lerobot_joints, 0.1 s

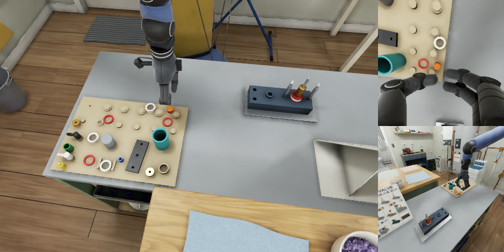R joints 105 46 -118 105 -72 6 -12, 748 -314 99, 0 0 -100, -94 35 0, 11, tips 0 -18 159, 15 17 160, -15 15 160. Torso joints 673. Base. Camera 1214 -357 704, -47 11 -88, 26 96 -2
{"j1.pos": 105.5, "j2.pos": 45.9, "j3.pos": -117.8, "j4.pos": 104.8, "j5.pos": -71.5, "j6.pos": 5.9, "j7.pos": -11.9, "grip.pos": 7, "thumb_x.pos": 0.0, "thumb_y.pos": -18.1, "thumb_z.pos": 158.8, "index_x.pos": 15.2, "index_y.pos": 16.7, "index_z.pos": 160.3, "middle_x.pos": -15.2, "middle_y.pos": 14.6, "middle_z.pos": 160.2, "t1.pos": 673.5, "forward.pos": 0.0, "left.pos": 0.0, "turn_left.pos": 0.0}

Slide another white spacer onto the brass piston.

{"j1.pos": 106.1, "j2.pos": 46.8, "j3.pos": -117.7, "j4.pos": 105.1, "j5.pos": -72.2, "j6.pos": 6.3, "j7.pos": -12.6, "grip.pos": 26, "thumb_x.pos": 0.0, "thumb_y.pos": -32.5, "thumb_z.pos": 160.8, "index_x.pos": 15.2, "index_y.pos": 30.4, "index_z.pos": 160.3, "middle_x.pos": -15.2, "middle_y.pos": 29.6, "middle_z.pos": 160.2, "t1.pos": 673.5, "forward.pos": 0.0, "left.pos": -0.1, "turn_left.pos": 0.0}
